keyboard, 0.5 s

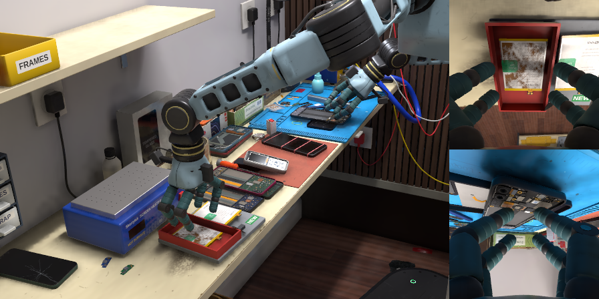R 276 602 1543, -71 70 6, -9 0 -100, 21, tips 19 -19 131, 19 19 131, -19 18 131, -19 -18 131. L -90 588 967, 0 100 0, 56 0 83, 59, tips 19 38 120, 19 -37 119, -19 -37 120, -19 37 120. Base. Camera 645, -2 42 91, 100 5 0

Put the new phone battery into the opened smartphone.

L> d9 r2 w13 q15 z9 thumb 0 5 8 index 0 -5 7 middle 0 -5 8 ring 0 6 8
